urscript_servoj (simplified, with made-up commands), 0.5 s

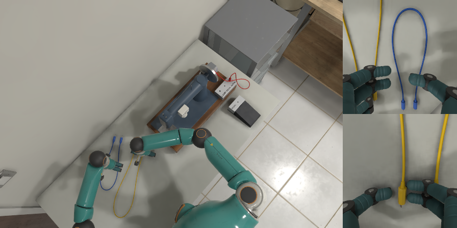R joints 93 22 -69 70 75 -87 24, 525 34 799, 0 1 -100, 74 67 1, 22, tips 0 -20 129, 12 19 130, -12 19 131. L joints 82 53 -50 88 -102 99 90, 548 203 878, -1 0 -100, 76 65 -1, 27, tips 0 22 129, 12 -21 131, -12 -22 131. Torso joints 434. Base. Camera 182 -14 2295, 28 -13 -95, -56 -83 -6
right: servoj([1.6233, 0.3864, -1.2129, 1.2275, 1.3119, -1.5130, 0.4251])
right: rq_move(210)
right: set_thumb([0.000, -0.020, 0.129])
right: set_index([0.012, 0.019, 0.130])
right: set_middle([-0.012, 0.019, 0.131])
left: servoj([1.4240, 0.9260, -0.8730, 1.5418, -1.7821, 1.7302, 1.5679])
left: rq_move(201)
left: set_thumb([0.000, 0.022, 0.129])
left: set_index([0.012, -0.021, 0.131])
left: set_middle([-0.012, -0.022, 0.131])
set_torso([0.434])
set_base([0.000, 0.000, 0.0000])

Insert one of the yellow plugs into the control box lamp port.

right: servoj([1.6221, 0.3809, -1.2144, 1.2168, 1.3089, -1.5081, 0.4202])
right: rq_move(227)
right: set_thumb([0.000, -0.016, 0.129])
right: set_index([0.012, 0.014, 0.130])
right: set_middle([-0.012, 0.014, 0.130])
left: set_middle([-0.012, -0.021, 0.131])
